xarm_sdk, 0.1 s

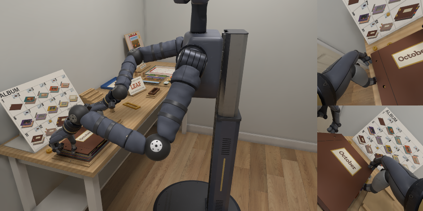R 542 126 860, 23 2 -97, 96 16 23, 56, tips 16 12 124, 23 82 125, 6 83 125, -10 40 66, -21 39 60. L 566 344 852, 0 -10 -100, -100 5 0, 48, tips 15 -15 124, 24 -78 125, 6 -79 125, -10 -40 66, -21 -39 60. Base. Camera 49 1151 1436, 14 -91 -40, -99 -15 -1
right.set_servo_cartesian([542.1, 125.6, 859.8, 166.5, 1.2, 99.4])
right.set_gripper_position(492)
right.move_thumb(15.6, 11.9, 124.5)
right.move_index(23.3, 82.4, 125.0)
right.move_middle(6.1, 82.6, 125.2)
right.move_ring(-9.7, 40.1, 66.0)
right.move_little(-21.2, 38.8, 59.5)
left.set_servo_cartesian([566.5, 344.3, 851.7, 180.0, -5.7, -92.7])
left.set_gripper_position(425)
left.move_thumb(14.7, -15.4, 124.2)
left.move_index(23.7, -78.2, 124.8)
left.move_middle(5.9, -78.6, 125.4)
left.move_ring(-9.6, -39.7, 66.0)
left.move_little(-21.4, -39.0, 59.8)
base.move(0.0, 0.0, 0.0)

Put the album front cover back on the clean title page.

right.set_servo_cartesian([540.9, 130.7, 856.5, 166.4, 0.6, 99.1])
right.set_gripper_position(362)
right.move_thumb(26.5, 18.1, 124.2)
right.move_index(23.3, 82.6, 125.0)
right.move_ring(-9.7, 40.1, 66.1)
right.move_little(-20.9, 39.0, 58.7)
left.set_servo_cartesian([566.2, 339.9, 846.1, 179.9, -6.1, -92.5])
left.set_gripper_position(431)
left.move_thumb(23.1, -14.8, 124.4)
left.move_index(23.7, -78.3, 125.8)
left.move_ring(-9.6, -39.7, 66.1)
left.move_little(-21.3, -39.1, 59.9)
base.move(-0.2, 0.0, 0.0)
